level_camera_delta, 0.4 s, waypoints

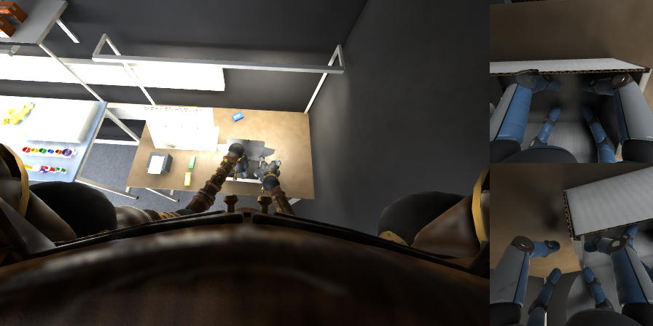R 134 1044 389, 4 79 62, -47 -53 71, 70, tips 0 -44 179, 45 0 179, 3 45 181, -44 0 178. L -43 1093 382, 0 100 0, -79 0 -61, 63, tips 0 41 176, 41 0 176, 0 -41 176, -42 1 176. Base. Head 2 69. Camera 1111, 0 93 36, 100 0 0

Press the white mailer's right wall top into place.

R503491497501501498479t500500500i498499500m499480492r500500500 L497511497500501499515t500507502i507499503m500493503r493499502 B500500500 E499500
